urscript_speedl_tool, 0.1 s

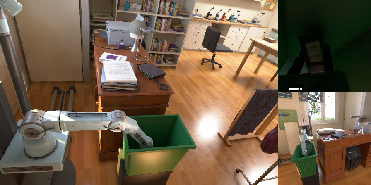R 210 1116 783, 11 98 17, -82 -1 58, 48. Base. Camera 1466, 8 56 82, 99 -15 0

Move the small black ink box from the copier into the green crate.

speedl(in_tool([0.002, 0.000, 0.009, 0.00, 0.00, 0.00]), a=5)
rq_move(118)
set_base([0.000, 0.000, 0.00])
